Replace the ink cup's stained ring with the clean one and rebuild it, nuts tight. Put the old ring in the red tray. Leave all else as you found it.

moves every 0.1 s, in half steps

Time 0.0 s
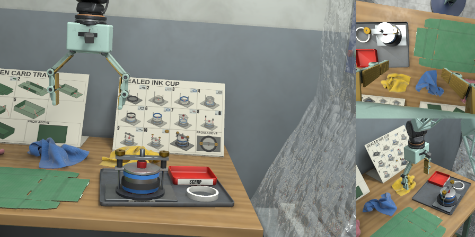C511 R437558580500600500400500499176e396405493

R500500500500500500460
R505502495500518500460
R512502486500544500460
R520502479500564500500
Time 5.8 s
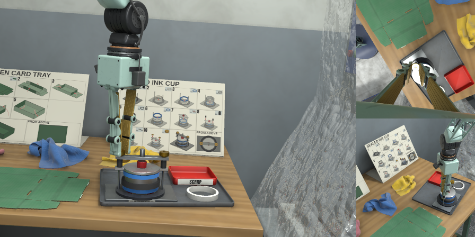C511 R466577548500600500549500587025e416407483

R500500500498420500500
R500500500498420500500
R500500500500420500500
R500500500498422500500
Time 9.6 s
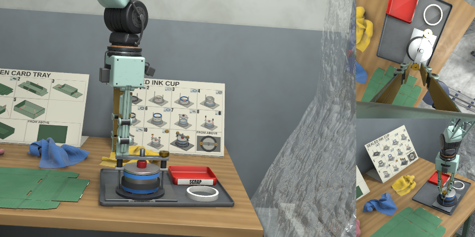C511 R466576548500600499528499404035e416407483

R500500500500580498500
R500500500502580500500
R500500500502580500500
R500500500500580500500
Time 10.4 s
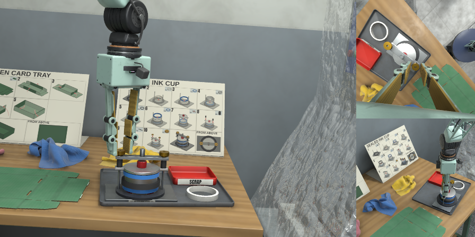C511 R466576548500600500418500443035e416406483

R500500500500580500500
R500500500500580500500
R500500500500580498500
R500500500500580498500
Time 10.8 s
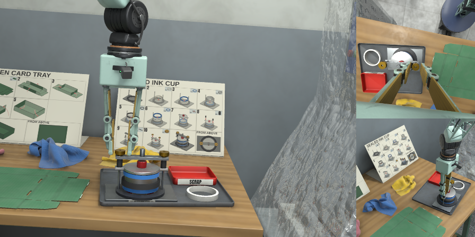C511 R466577548501600499400501501035e416407483

R500500500500580500500
R500500500500580500500
R500500500500580500500
R500498500502580500500
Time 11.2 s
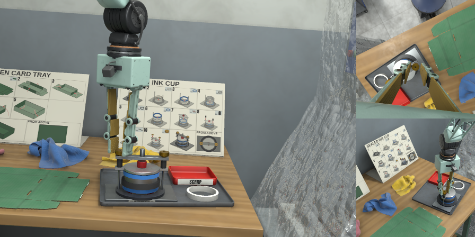C511 R466576548501600499420501560035e416407484

R502502500502580500500
R500502500500580500500
R498500500500580500500
R500498500500580500500
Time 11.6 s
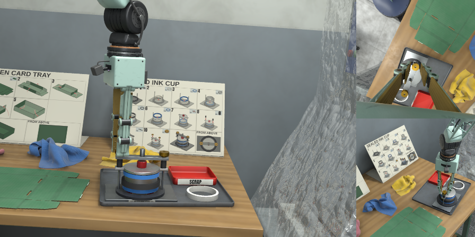C511 R466577548500600500462501593035e416407483

R500498500500580500500
R500500500500578500500
R500502500500578498500
R500500500500580498500
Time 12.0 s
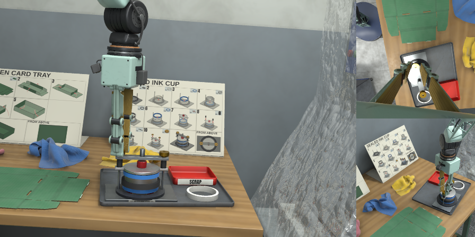C511 R466576548500600499523500597035e416407483

R500500500500580500500
R500500500500580500500
R500500500502580500500
R500500500502580500500
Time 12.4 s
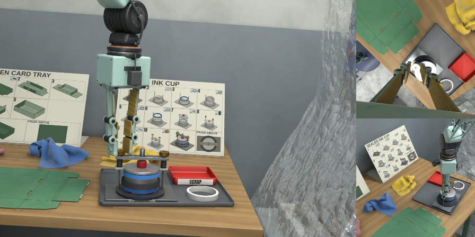C511 R466576548500600500580500560035e416407483

R500500498500580500500
R500500500500566500484
R500500502500534500500
R500500500500494500500
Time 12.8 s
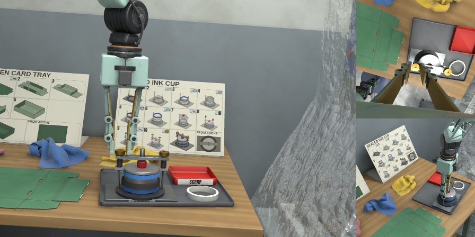C511 R466576548500600500598500518031e416407483

R500500500500452500500
R500500500500426500500
R500500500500420500492
R500500500500418500500
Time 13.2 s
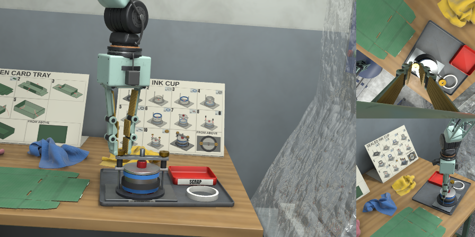C511 R466576548500600500580500560025e416406483

R500500500500420500500
R500500500500420500500
R500500500500420500500
R500500500498420500500
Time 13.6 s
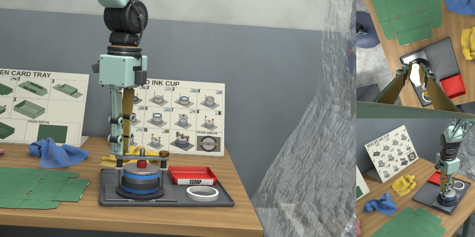C511 R466576548500600500530500595025e416406483

R500500500498420500500
R500500500500420500500
R500500500500420500500
R500500500498420500500
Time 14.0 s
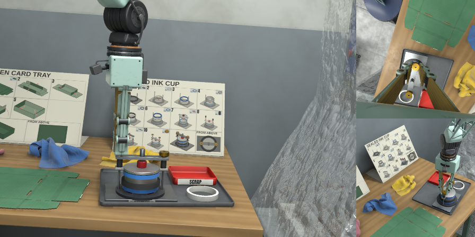C511 R466576548501600500468500595025e416406483

R500500500498420500500
R500500500498420500500
R500500500500420500500
R500500500500420500500
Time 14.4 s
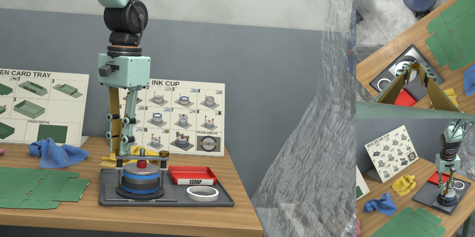C511 R466576548500600500424500565025e416406483

R500500500498420500500
R500500500498420500500
R500500500500420500500
R500500500500420500500
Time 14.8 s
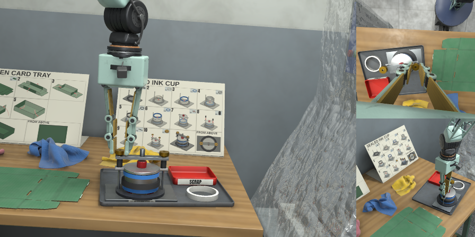C511 R466576548500600500400500501025e416406483

R500500500500420500500
R500500500500420500500
R500500500500420500500
R500500500498420500500
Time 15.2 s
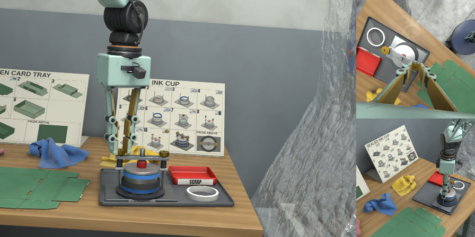C511 R466576548500600500418500442025e416406483

R500500500498420500500
R500500500500420500500
R500500500500420502500
R500500500498420502500
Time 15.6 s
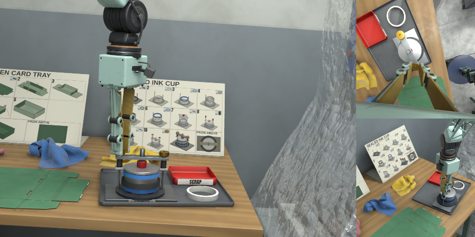C511 R466576548501600500460500408025e416406483

R500500500500420500500
R500500500500420498500
R500500500500420500500
R500500500500420500500
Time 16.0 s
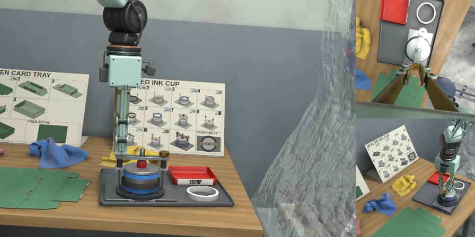C511 R466576548501600500521500402025e416406483

R500500500498422500510
R500500500498446500500
R500500500500478500500
hold
